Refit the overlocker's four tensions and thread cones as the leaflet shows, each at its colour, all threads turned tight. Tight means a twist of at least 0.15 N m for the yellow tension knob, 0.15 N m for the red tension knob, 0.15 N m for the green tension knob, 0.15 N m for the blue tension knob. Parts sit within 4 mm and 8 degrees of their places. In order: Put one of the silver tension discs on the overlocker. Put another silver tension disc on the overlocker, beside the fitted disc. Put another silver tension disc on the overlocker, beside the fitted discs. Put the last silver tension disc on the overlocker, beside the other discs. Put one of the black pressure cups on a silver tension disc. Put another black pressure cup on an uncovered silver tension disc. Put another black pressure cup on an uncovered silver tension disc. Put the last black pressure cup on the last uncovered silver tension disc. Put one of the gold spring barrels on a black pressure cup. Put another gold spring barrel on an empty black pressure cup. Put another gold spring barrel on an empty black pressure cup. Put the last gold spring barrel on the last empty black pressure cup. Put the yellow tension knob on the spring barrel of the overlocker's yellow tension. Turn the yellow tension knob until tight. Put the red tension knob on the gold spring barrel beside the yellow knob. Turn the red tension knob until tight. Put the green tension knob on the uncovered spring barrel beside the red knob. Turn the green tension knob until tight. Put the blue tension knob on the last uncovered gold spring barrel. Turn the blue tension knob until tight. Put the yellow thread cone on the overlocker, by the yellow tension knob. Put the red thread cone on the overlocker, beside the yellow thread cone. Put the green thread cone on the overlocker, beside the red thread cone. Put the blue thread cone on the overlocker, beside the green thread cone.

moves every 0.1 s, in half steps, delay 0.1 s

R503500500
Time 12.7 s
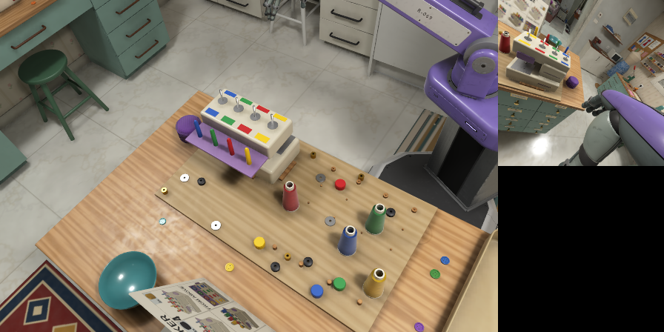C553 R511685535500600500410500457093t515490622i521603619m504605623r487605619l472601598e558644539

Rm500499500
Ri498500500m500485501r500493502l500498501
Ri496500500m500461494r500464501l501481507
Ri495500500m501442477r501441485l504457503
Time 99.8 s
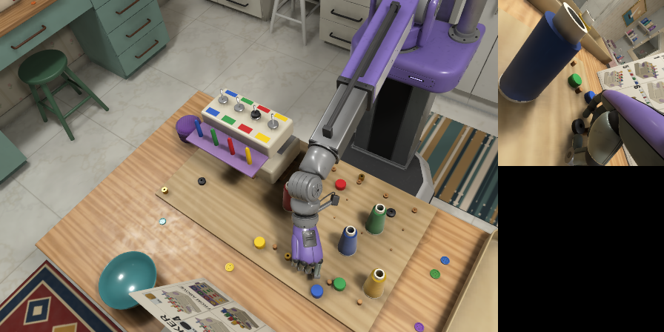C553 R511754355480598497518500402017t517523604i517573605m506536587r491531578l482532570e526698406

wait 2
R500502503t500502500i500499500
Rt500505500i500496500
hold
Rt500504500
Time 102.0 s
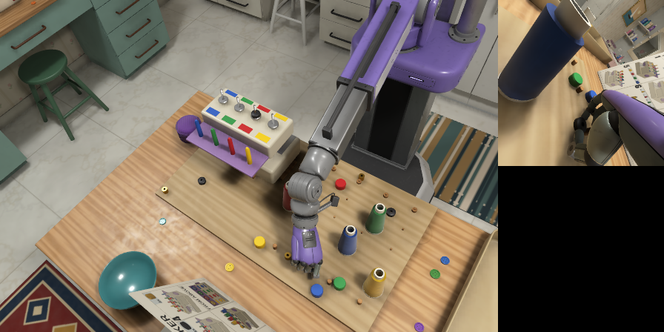C553 R511754355480598496518500402004t518530604i518565605m506533578r492529571l483531562e526698406

Rm501499496r500499496
R501498502m501499496r500499496l500500497
R501488502m500499496r500500496
R500470503
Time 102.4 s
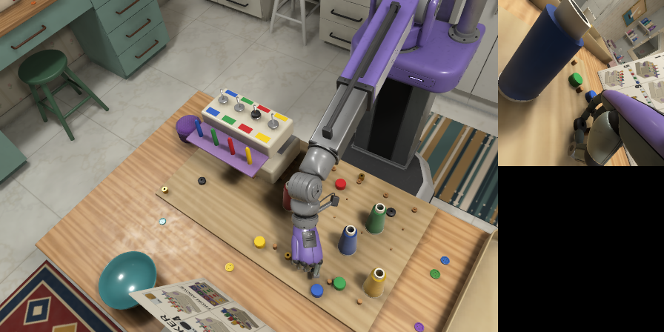C553 R511753355480598497518500402003t517530604i518565605m507532574r492528567l483531558e526698406

R499448506t500504498m500500498r500500497
R497426510t500503498i500498499m500501499r500501498l501500501
R493410520m500502502r500501500l500500504
R487398532500502500500m500502504r500501502l500500505
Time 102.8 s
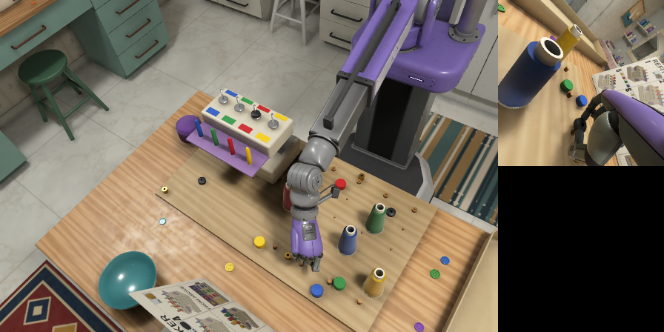C553 R510740357480598496518500402003t517530604i518566605m507532572r492529566l483531557e526687408

R480400550500504500500m500501505r499501502
R473408568500504500500i501496499m500500503
R467418582500506500500m500500501r500500499
R461430591500506500500t501504498i501495498m500500498r500500497l501500500
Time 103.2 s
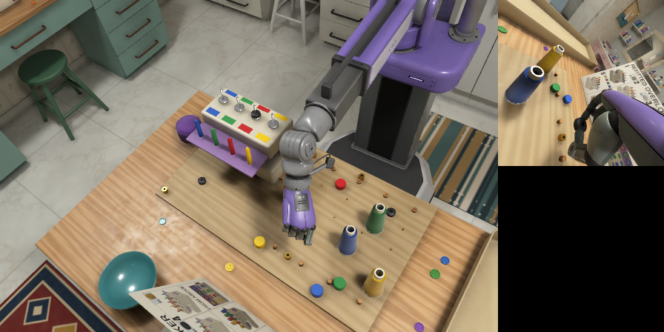C553 R505721369479598497515500401004t517530604i518566605m507533576r492530568l483531561e523671419

R459442598500506500500t501505498m500500497r500500496l501500498
R458448601500506500500m500499496
R458452604503508500500m500499496r500500496l501500498
R456452605503508500500r500499497
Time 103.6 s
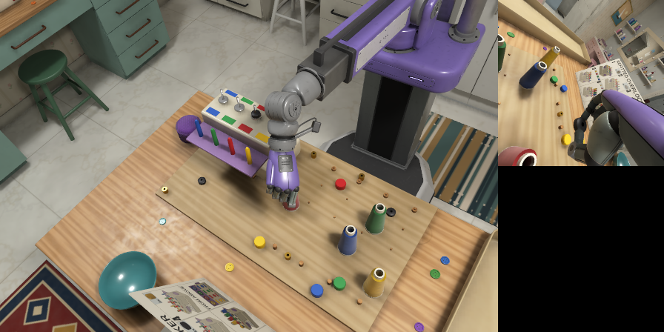C553 R498711386479598497511499401003t518530604i518565605m507533573r492530566l483531559e520664433

R456454605502508499500
R456454605500506500500
R456454605501508502500
R456456605501508502500
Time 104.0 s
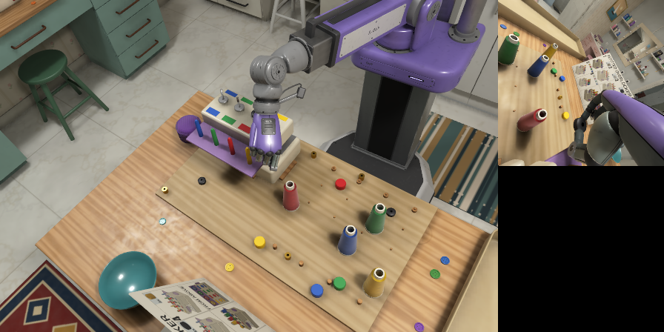C553 R488701409479598498506499400003t518530604i518565605m507532571r492529564l483530557e514655455

R456456605502508499500
R456458608502506499500
R456460608502506499500
R456464608503508500500
